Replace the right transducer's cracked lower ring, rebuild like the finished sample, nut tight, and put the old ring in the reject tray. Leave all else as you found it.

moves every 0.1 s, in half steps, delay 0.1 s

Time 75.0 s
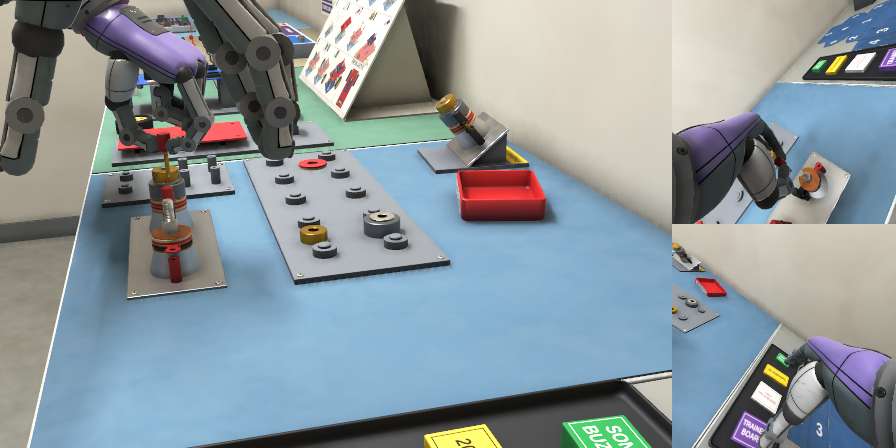C521 R478525344500600500597500523096t515488623i521606624m504606625r487607622e400491288 L460550434500600500402500521001t517466606i519444608m506455562r490457555e406506507

L484502604
L484504604e411528545
L485504607t501494497i501506496
L485504607t502493497i502507496
L485506607t502492496i502508495
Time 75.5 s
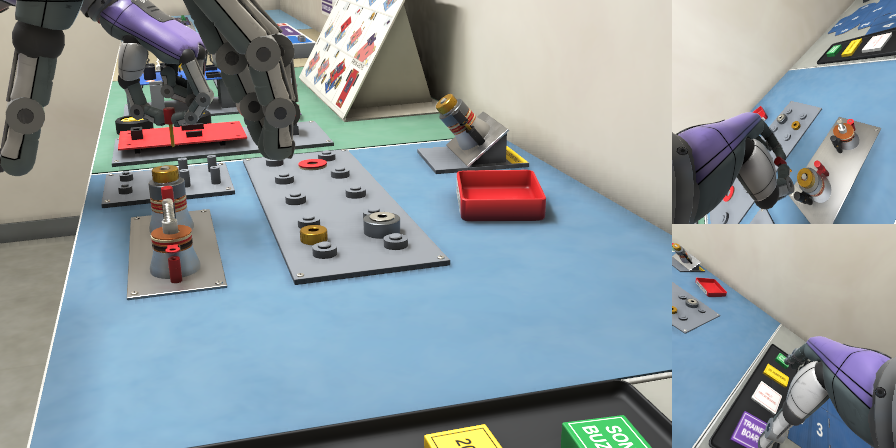C521 R478525344500600500597500523096t515488623i521606624m504606625r487607622e400491288 L455551463500600499402500522001t517466606i519444608m506455562r490457555e382515522

L486504605t502491496i502509495
L486506605t501490495i501510494
L486520590
L489532576t501489496i501511494
L494544550
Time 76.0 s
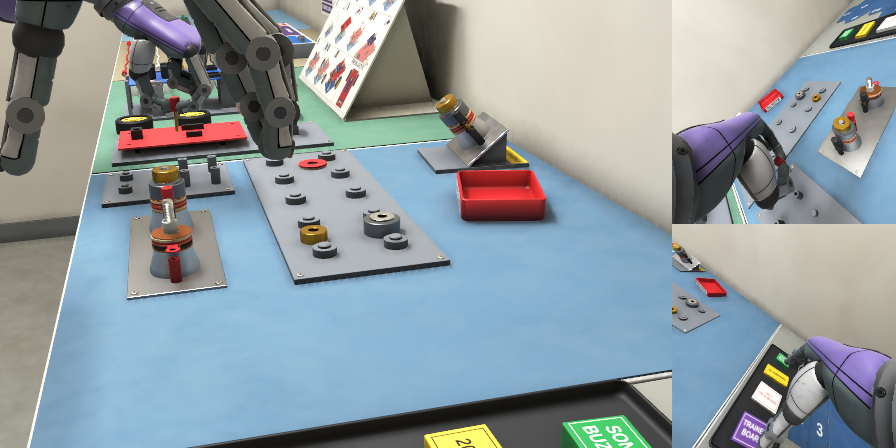C521 R478525344500600500597500523096t515488623i521606624m504606625r487607622e400491288 L451554490500600499402500522000t517465606i519445607m506455563r490457555e363524526

L497550527
L497544512t502491496i501509494
L498532504t502495498i500506496
L500516500t502496498i499505497
hold
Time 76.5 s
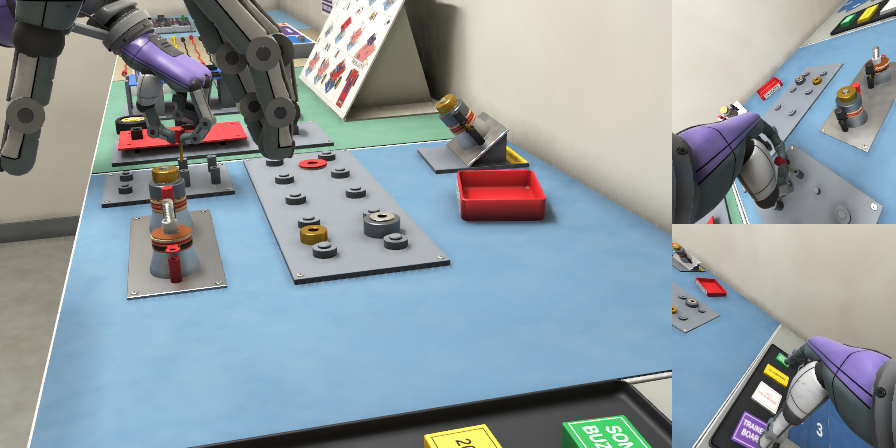C521 R478525344500600500597500523096t515488623i521606624m504606625r487607622e400491288 L450565495500600499402500522001t517465606i520444608m506455563r490457555e357527526

hold
hold
hold
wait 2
L503510499498500499500
L503518497
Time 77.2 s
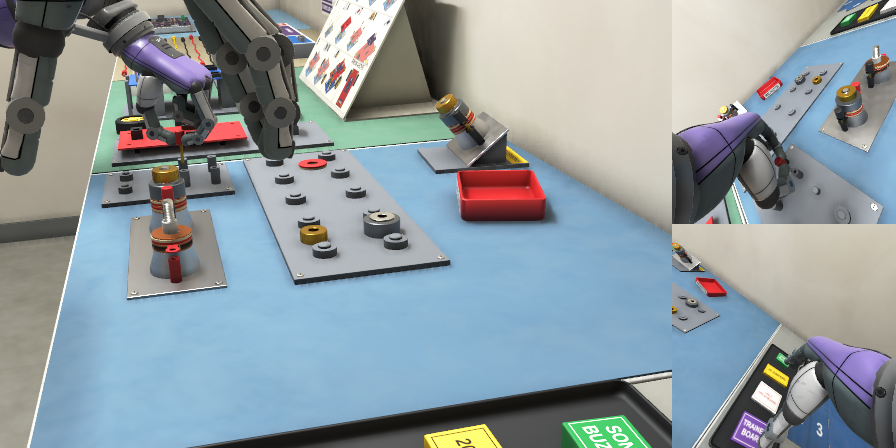C521 R478525344500600500597500523096t515488623i521606624m504606625r487607622e400491288 L450565495500600500402500522001t518466606i519444608m506455563r490457555e357527526

L503522499498500499500
L500522500
L500522500
L500524500
L500516500
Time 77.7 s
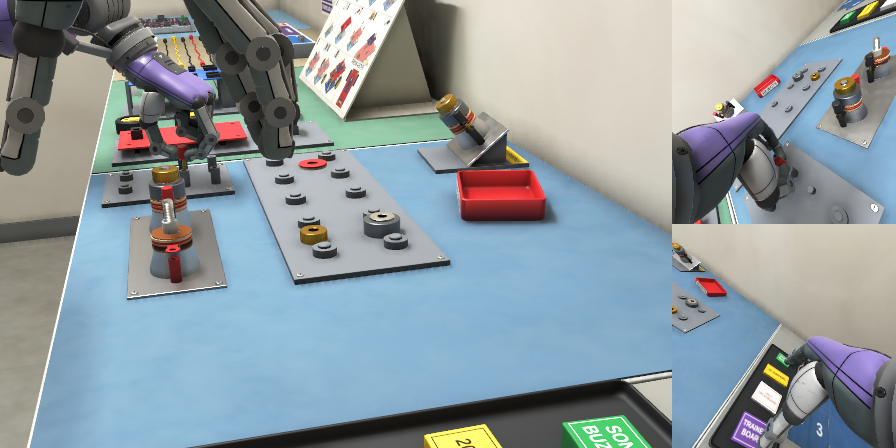C521 R478525344500600500597500523096t515488623i521606624m504606625r487607622e400491288 L451570495500600498402501522001t518466606i519444608m506455563r490457555e357528526

hold
hold
Lt501496499i501504498
Lt500499499i500501499
Lt500501500i500499500
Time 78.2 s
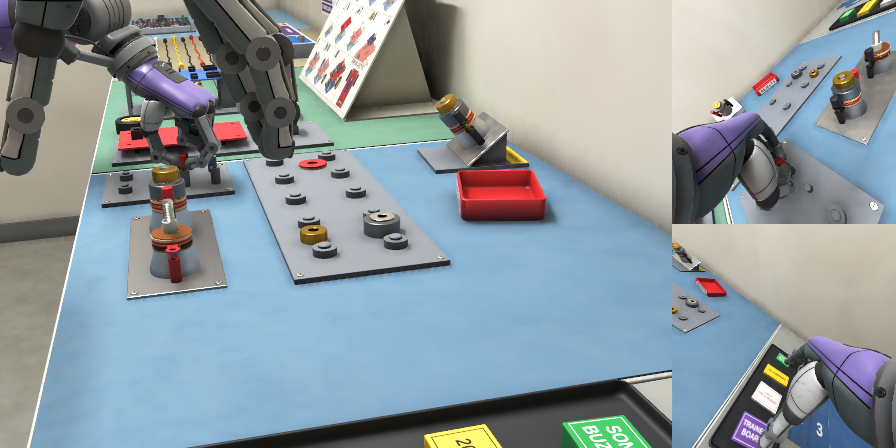C521 R478525344500600500597500523096t515488623i521606624m504606625r487607622e400491288 L451572495501600498402501522001t518466606i519444608m506455563r490457555e357529526

Lt500501500i500499500
Lt500502500i500499500
Lt500503500i500498500
Lt500506501i499493499m500501502r500501502
Lt499507501i498491499m500501505r500501505
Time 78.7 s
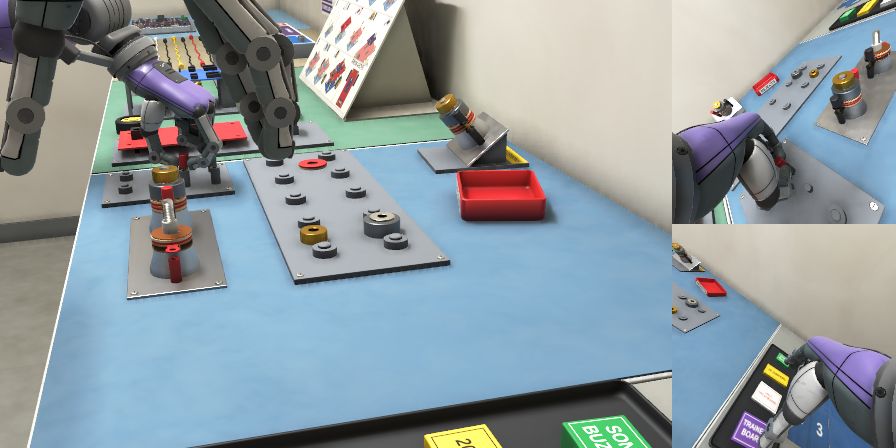C521 R478525344500600500597500523096t515488623i521606624m504606625r487607622e400491288 L451572495501600498402501522006t518469606i519441608m506455563r490457555e357529526

Lt499503500m500500506r500501505
Lm500500506r500501505
Lm500500505r500501505
Lm500501505r500501504
Lr500501503
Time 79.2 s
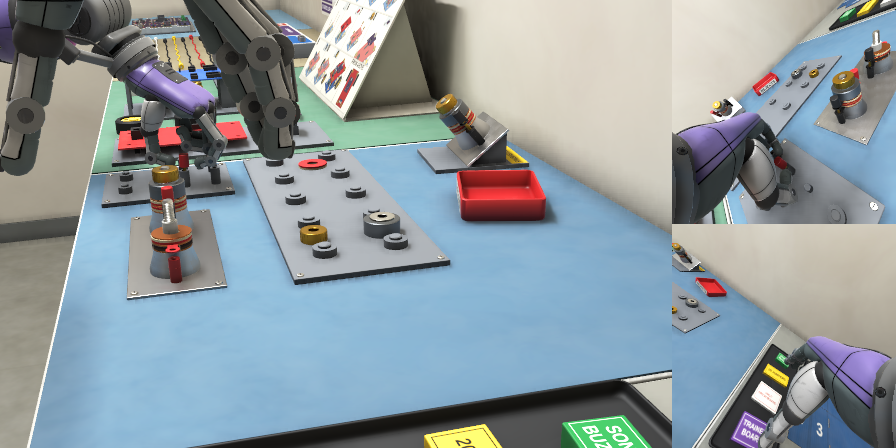C521 R478525344500600500597500523096t515488623i521606624m504606625r487607622e400491288 L451572495501600498402501522014t517473607i517433607m506456571r490459564e357529526

hold
L500496500
L500480500
L501462498
L502448486
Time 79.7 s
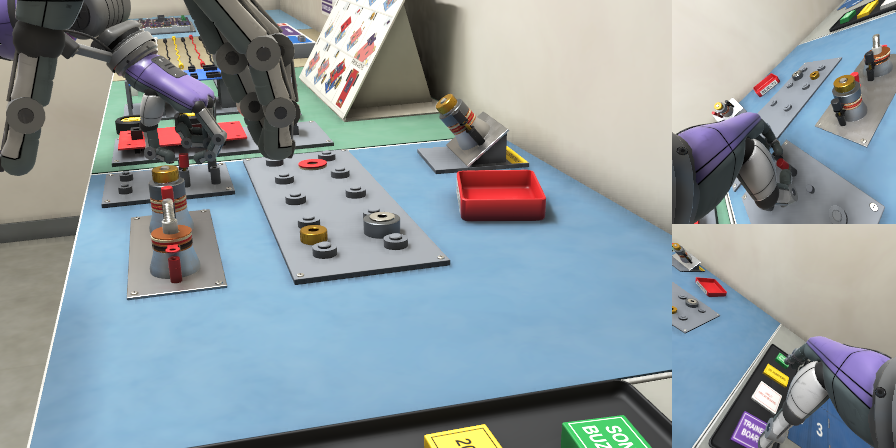C521 R478525344500600500597500523096t515488623i521606624m504606625r487607622e400491288 L451569495501600498402501522013t517473607i517433607m506456574r490460566e357528526

L503444467
Re498500499 L507460438e538476499
L512476411
L513488399
L513494399
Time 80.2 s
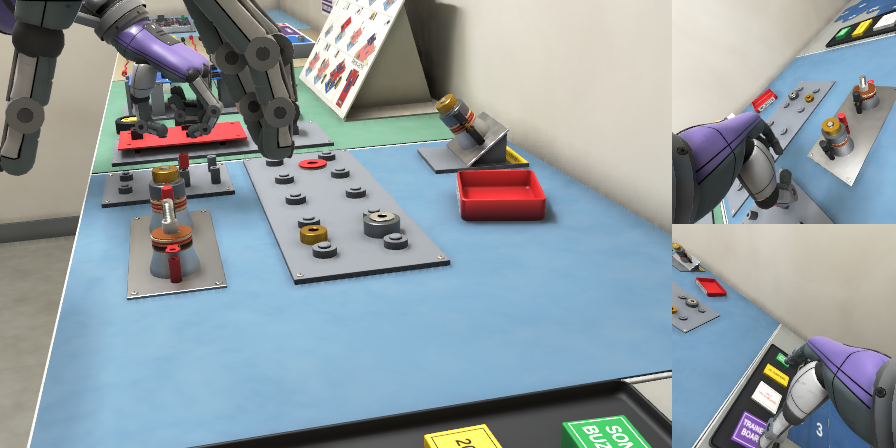C521 R478525344500600500597500523096t515488623i521606624m504606625r487607622e400490288 L453559479501600499402501522013t517473607i517433607m506456574r490460566e365524526

L513494399502500501500
L512492401e584468477
L514492397e587464470
L512496401e586464461
L510506406500500500500
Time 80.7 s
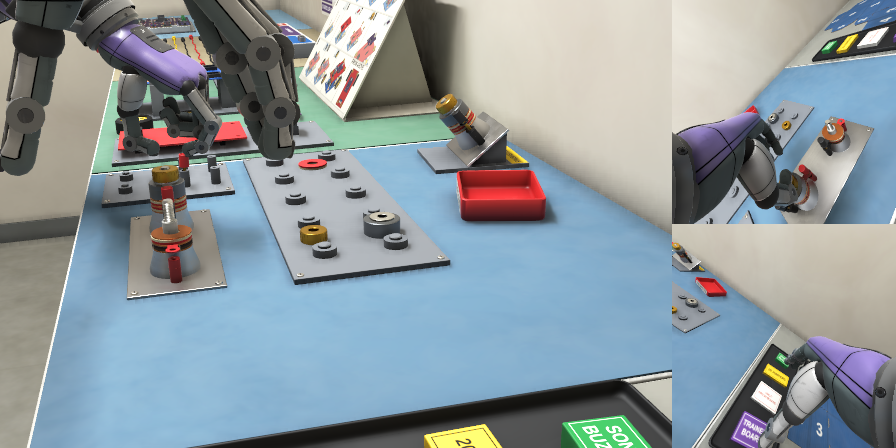C521 R478525344500600500597500523096t515488623i521606624m504606625r487607622e400490288 L456557452500600500402500521013t517473607i517433607m506456574r490460566e387516520

L509518419
L505538452
L503552482
L501548498
L500534500
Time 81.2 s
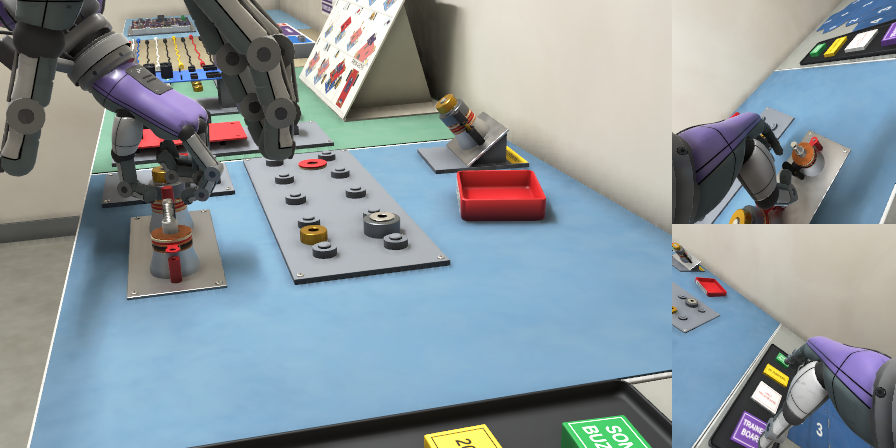C521 R478525344500600500597500523096t515488623i521606624m504606625r487607622e400491288 L458566438500600500402500521013t517473607i517433607m506456574r490460566e402515512

L499518502
hold
L500500500
hold
Lt500497500i500503500
Lt500495500i500505500
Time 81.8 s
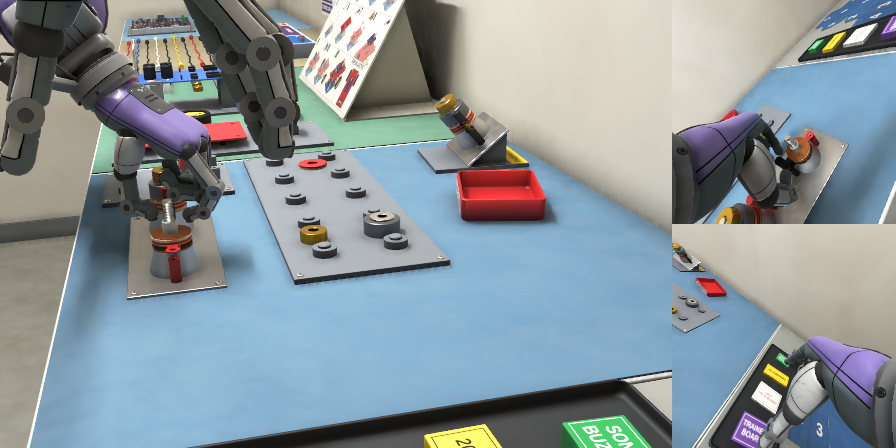C521 R478525344500600500597500523096t515488623i521606624m504606625r487607622e400491288 L458569438500600500402500521013t517473607i517433607m506456574r490460566e403517513

hold
Li500505500
Li500505500
Lt500499500i500505500
Lt501498500i501505500
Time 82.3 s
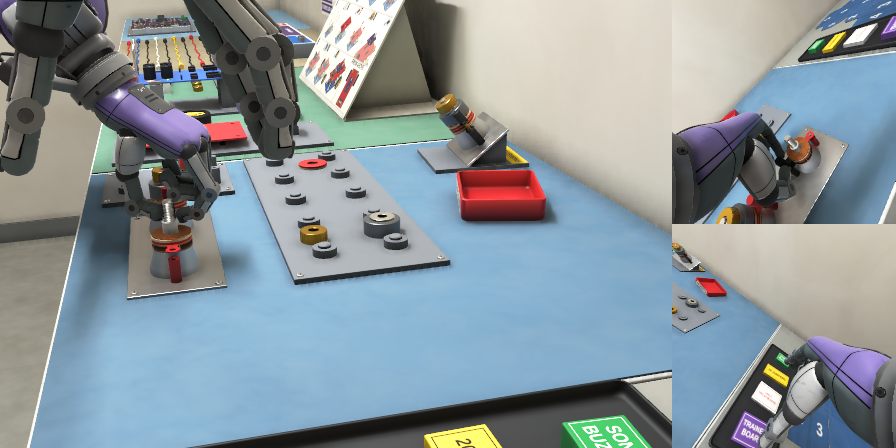C521 R478525344500600500597500523096t515488623i521606624m504606625r487607622e400491288 L458569438500600500402500521004t517468607i518440608m506457574r490460566e403517513

Lt501497500i501505500
Lt500499500i500501500
Lt501490494i502510493m500500499r500500499
Lt502480487i504519486m500500497r500500497
Lt504473480i506525479
Lt504474481m500500497r500500497
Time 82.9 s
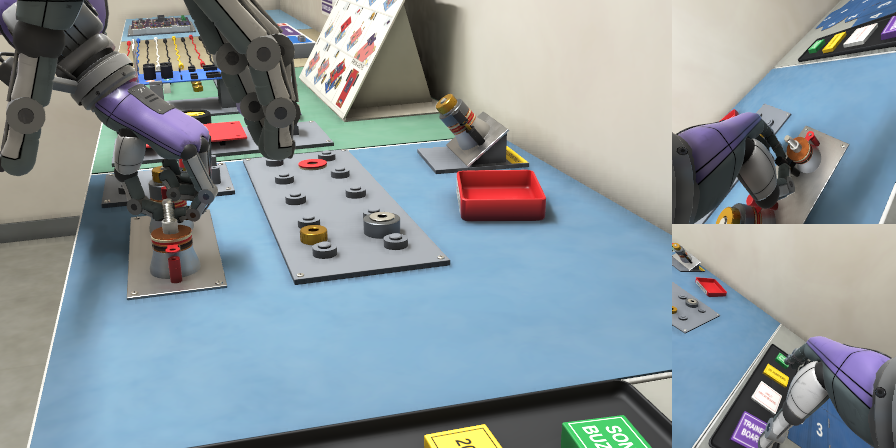C521 R478525344500600500597500523096t515488623i521606624m504606625r487607622e400491288 L458569438500600500402500521001t518465606i519443608m506456573r490460564e403517513

Lt504474482i506525480m500500497r500500497
Lt503478485i505523483m500500497
Lt502482489i504520487m500500497r500499497
L500500500t501486492i503516490m500500497
L500496500t501487492i503515490m500500497r500499497
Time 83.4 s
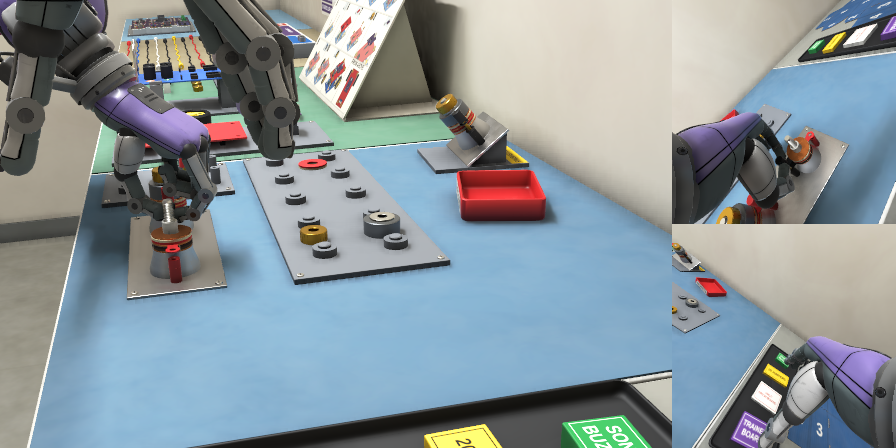C521 R478525344500600500597500523096t515488623i521606624m504606625r487607622e400491288 L458569438500600500402500521000t518465606i519443609m506456568r490459560e403517513

L500492500m500500497
L500486500t502486491i503516489m500500497r500499498e499488497
L500482500t502483489i504519487m500499498e496482498
L500478500t503480487i505521484r500499499e496484498
L498478499t503477484i506523481
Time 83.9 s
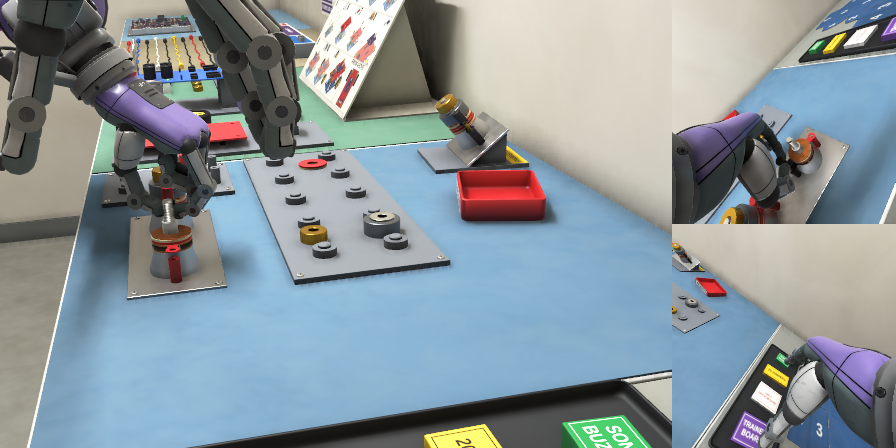C521 R478525344500600500597500523096t515488623i521606624m504606625r487607622e400490288 L458567438500600500402500521000t518465607i518443609m506456563r490458556e403516513

L498472499t503475482i506525479
L498474499t503473479i507527476
L498486499
L500496500
Lt503474480
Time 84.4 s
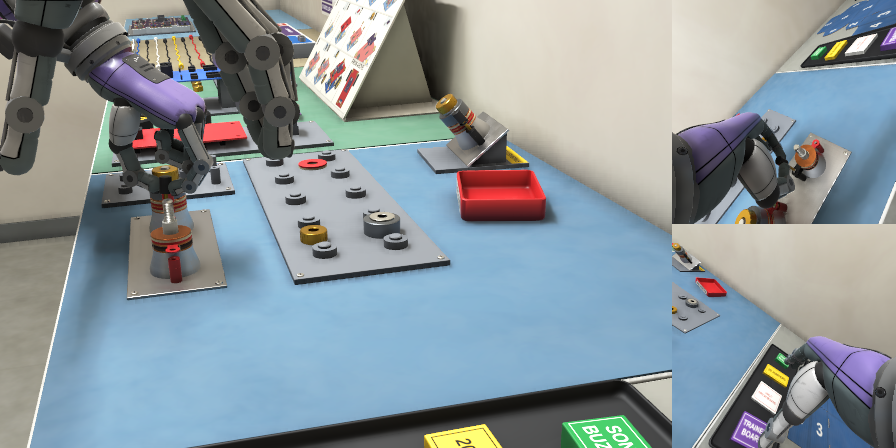C521 R478525344500600500597500523096t515488623i521606624m504606625r487607622e400491288 L458562438500600500402500521000t518464606i518443609m506455563r490457556e402513512

hold
L500498500t503475481i507526477
L501480503t502479485i506523481
L499458506t501483489i504520485
L496446524t501486492i504516488m500499499r500499499
L493448547t500489494i503514490
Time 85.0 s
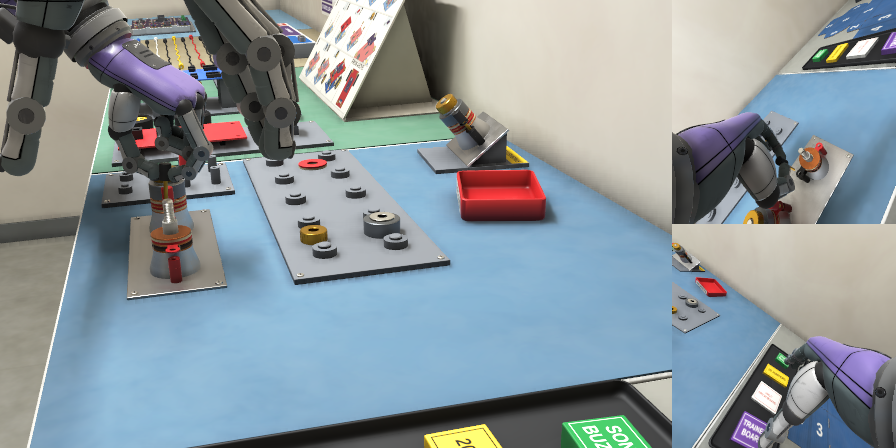C521 R478525344500600500597500523096t515488623i521606624m504606625r487607622e400491288 L458557438500600500402500521000t518465607i518443609m506455563r490457556e401511513

L489466578t500490494i503513491e430506537
L485488600t500490495r500500501e412522543
L484504613i503512492m500500501e403538543
L484508613i503513491e408538532
L482508612
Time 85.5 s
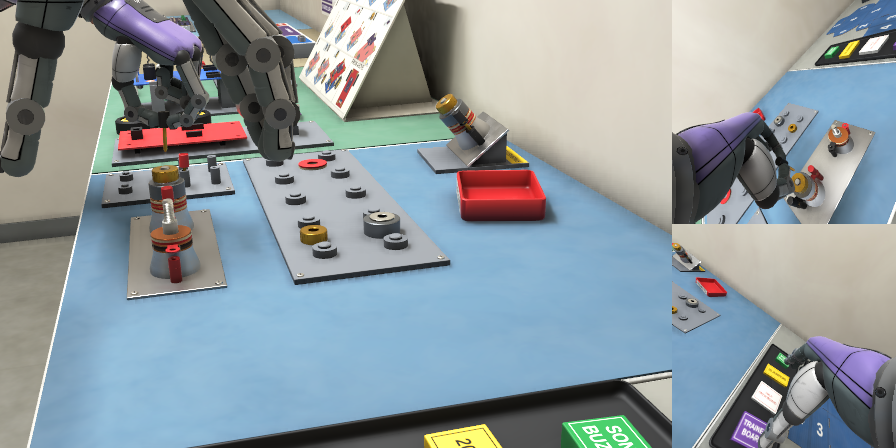C521 R478525344500600500597500523096t515488623i521606624m504606625r487607622e400491288 L455550460500600500402500521001t518465606i518444609m506454562r490456556e382515522

L482508612
L482510612
L484508613
L485512611
L486518603
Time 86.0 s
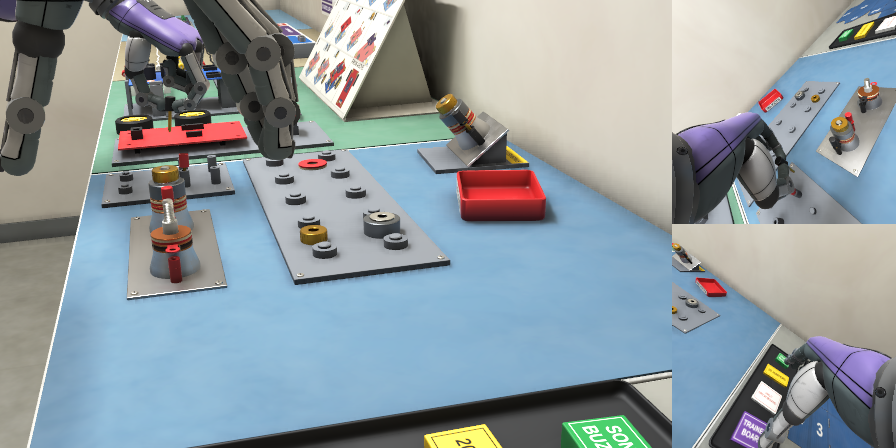C521 R478525344500600500597500523096t515488623i521606624m504606625r487607622e400491288 L450553490500600499402500521001t517465606i519444608m506454563r490456556e360524526

L489534578
L492546549
L496544524
L499536508
L500520500
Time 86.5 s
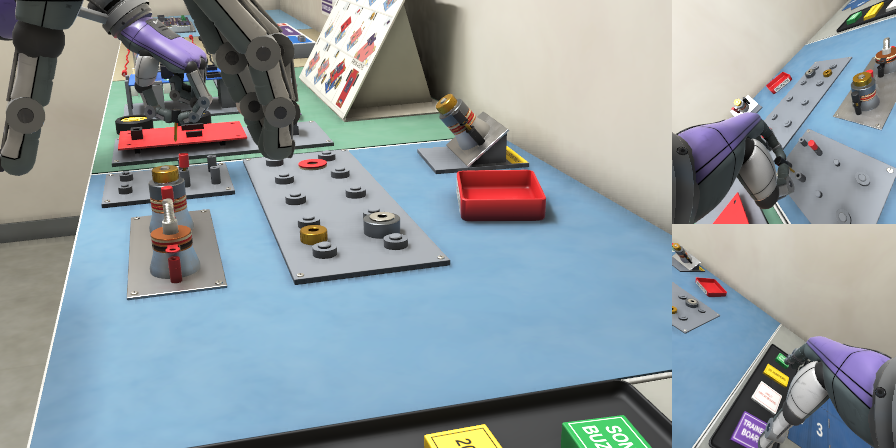C521 R478525344500600500597500523096t515488623i521606624m504606625r487607622e400491288 L447562508500600500402500521001t517465606i519444608m506454563r490456556e352528525

Li503512492
hold
hold
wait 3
L502504501501500494500
L502508501501500487500
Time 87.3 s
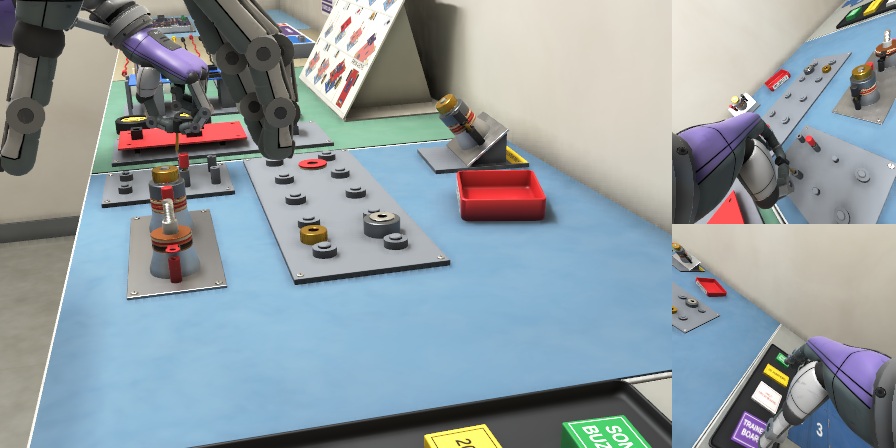C521 R478525344500600500597500523096t515488623i521606624m504606625r487607622e400490288 L447564508500600500402500521001t517465606i518444608m506454563r490456556e352528525

L500510500503500484500
L500510500503500484500
L500516500
L500520500
L502526501
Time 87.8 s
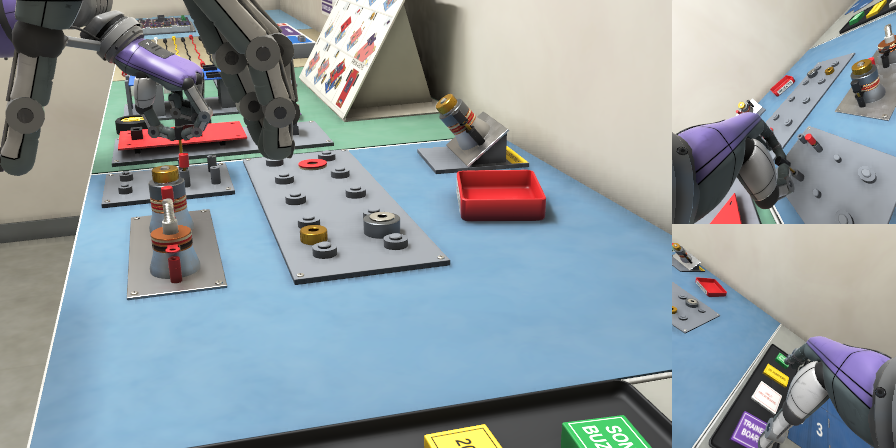C521 R478525344500600500597500523096t515488623i521606624m504606625r487607622e400490288 L448567509512599502403511521001t517465606i518444608m506454563r490456556e346530524

L500526500
L500516500
hold
L500500500
hold
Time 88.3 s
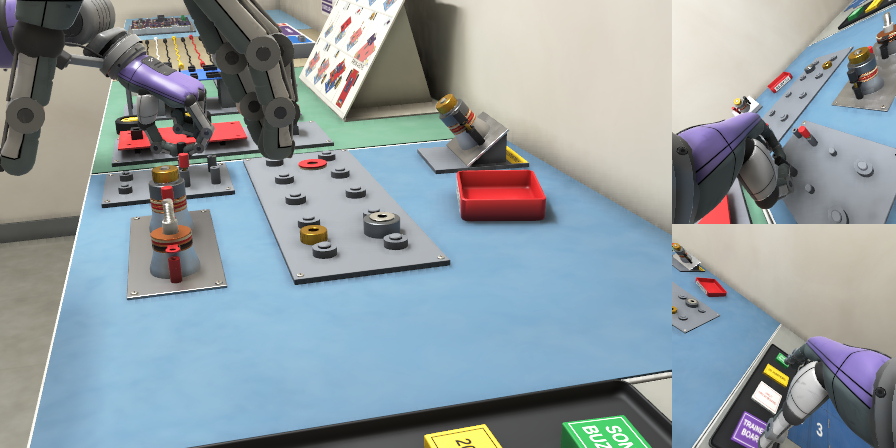C521 R478525344500600500597500523096t515488623i521606624m504606625r487607622e400490288 L448572509512599501403511521001t517465606i519444608m506454563r490456556e346530524

Lt501492497i502510494
Lt501497499i501504498
Lt500501500i500499500
Lt500501500
Lt500502500i500498500
Lt500503500i500498499
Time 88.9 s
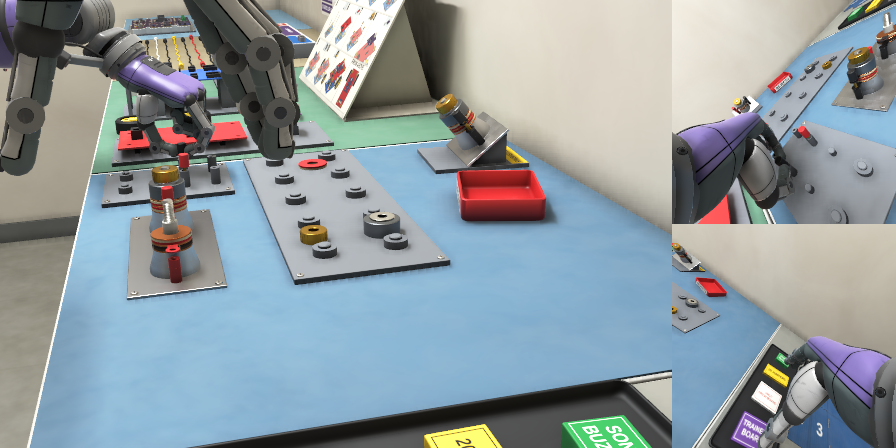C521 R478525344500600500597500523096t515488623i521606624m504606625r487607622e400490288 L448572509512599501403511521003t517467606i518442609m506454563r490456556e346530524

Lt500506500i499493499m500501502r500501501
Lt500507500i499491499m500501505r500502505
Lt500504500m500500506r500501505
Lt500501500m500500506r500501505
Lt500499500m500500505r500501505
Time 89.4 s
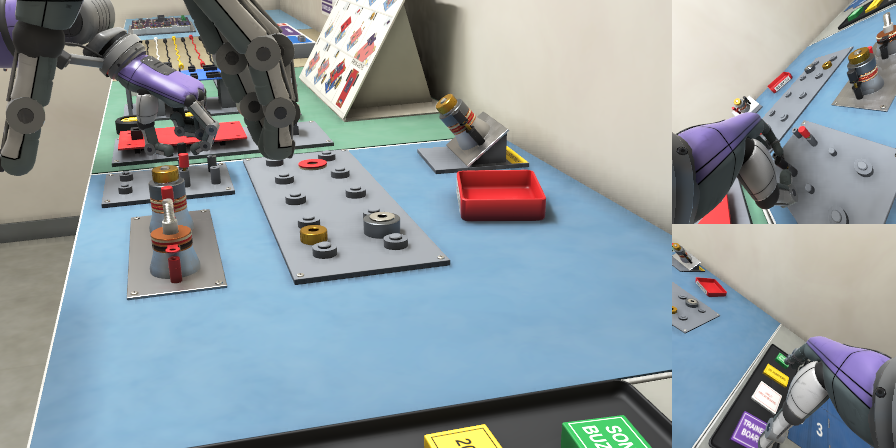C521 R478525344500600500597500523096t515488623i521606624m504606625r487607622e400490288 L448572509512599501403511521014t517474606i517433608m506455567r490458560e346530524

Lm500501504
Li500501500m500501503r500501503
hold
L500496500
L500476500
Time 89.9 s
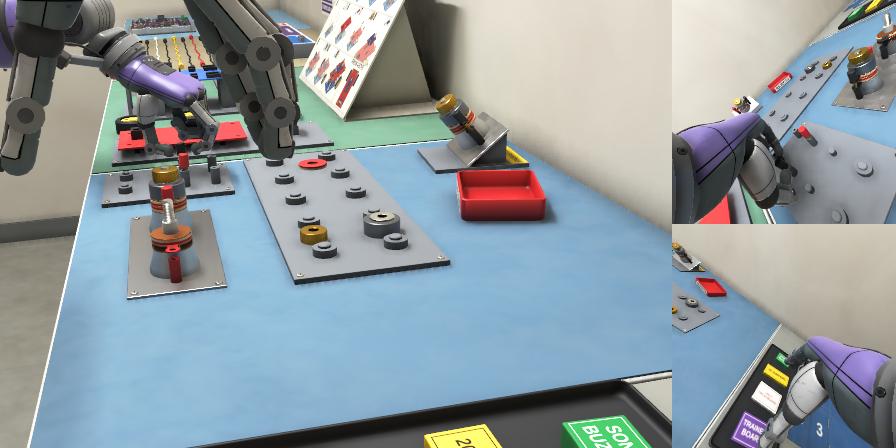C521 R478525344500600500597500523096t515488623i521606624m504606625r487607622e400490288 L448572509512599501403511521013t517473606i517433607m506456574r490460566e346530524

L500456500
L500448500
L500452500
L500472500
L500488500
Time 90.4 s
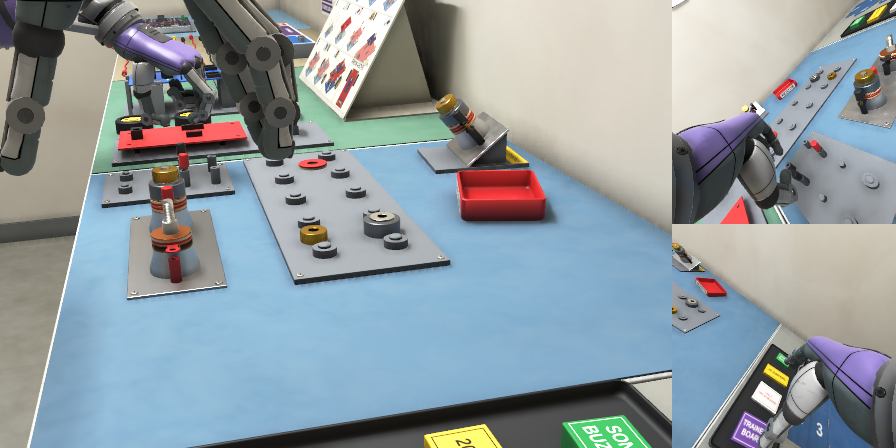C521 R478525344500600500597500523096t515488623i521606624m504606625r487607622e400490288 L448561509512599502403511521013t517473606i517433607m506456574r490460566e347529524

hold
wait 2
Lt500502504i499496506m500500504
Lt501512514i500484516m499496523
Lt500527517i501470516m498473543
Lt500532512i503468508m499448544
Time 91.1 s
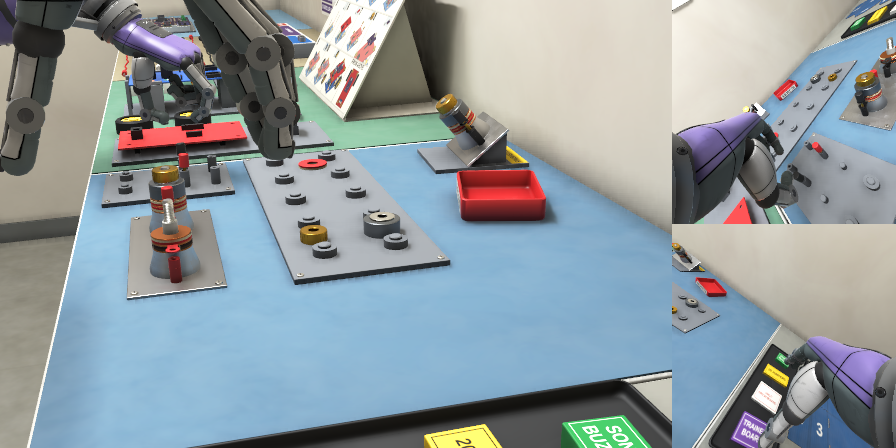C521 R478525344500600500597500523096t515488623i521606624m504606625r487607622e400490288 L448560509512599501403511521020t518477612i516426616m506457582r490460566e347529525

Lt499524503i506483501m501445525
Lt498512499i506492499m502464506
Lt498506498m501484499
Lt498503499
L502500496t499494501i500502500m500504500
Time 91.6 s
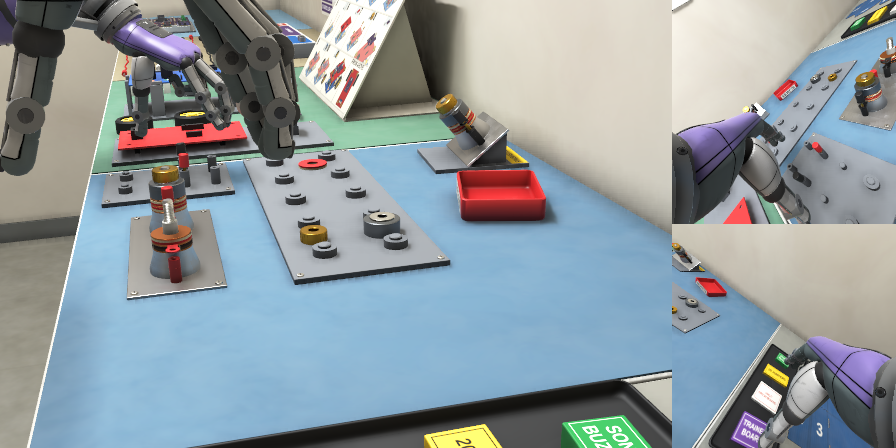C521 R478525344500600500597500523096t515488623i521606624m504606625r487607622e400490288 L448560509512599501403511521096t516511623i523397625m506395625r490460566e347529525

L502498479500496500500t500487501i500508500m500511500
L505494457499492502500t500484501i500510500m500513500
L511488429499488502500t500487500i500508499m500513500
L513486408498486504500t500488500i500509499m500512500
L514486395498484506500t500493500i500511500m500512500
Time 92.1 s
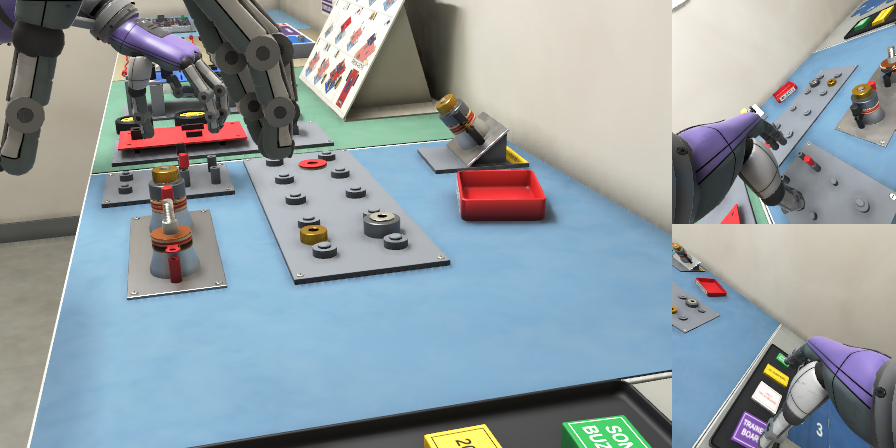C521 R478525344500600500597500523096t515488623i521606624m504606625r487607622e400490288 L449559500511599502402510516072t515496624i523408626m506408625r490460566e351528525

L514484395498484506500t500494500i500512500m501506500
L516482392498484504500t500496500i500505500m501505500e595470493
L515484393498484504500t500496500i500504500m500504500
L515484393498482504500t500499500i500501500m500501500
L515484393498482506500t500492499i500505499m500504499r500500499
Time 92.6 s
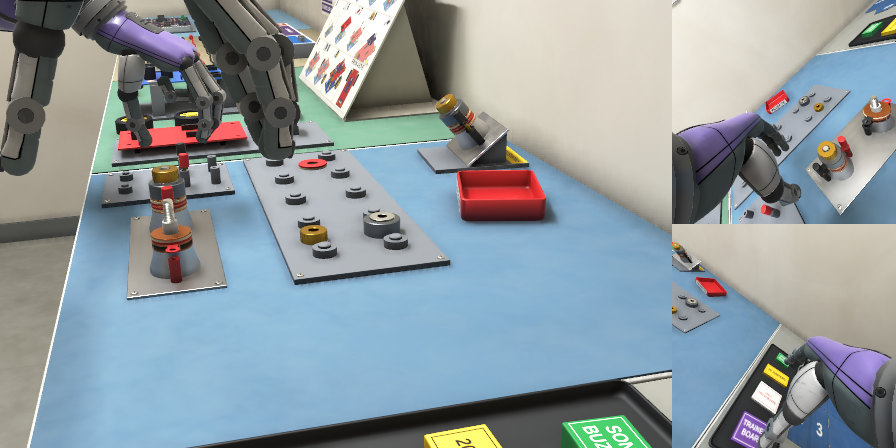C521 R478525344500600500597500523096t515488623i521606624m504606625r487607622e400490288 L453554471506600502400506501050t515486624i523420625m507421625r490460566e374522524

L515484393498482506500t500499500i500501500m500501500r500500501e619456451
L516484392498482506500t500492500i500504500m500505500r500500499e618450433
L515484393498482504500t500503501i500499501m500499501r500500501e610452421
L514492397498484504500t500503500e596458417
L511516418497488503500
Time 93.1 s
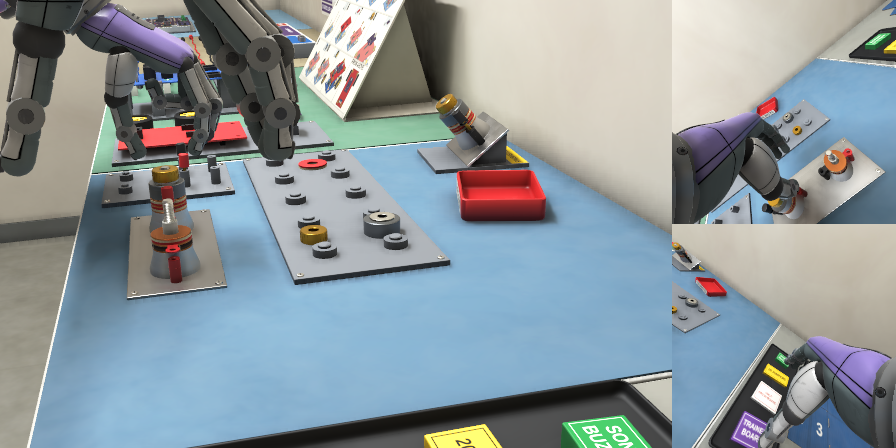C521 R478525344500600500597500523096t515488623i521606624m504606625r487607622e400490288 L457550443502600501401502485040t515480624i523424625m506425625r490460566e405510509

L508546447497492501500
L502566475
L501572492
L500558500
L500540500
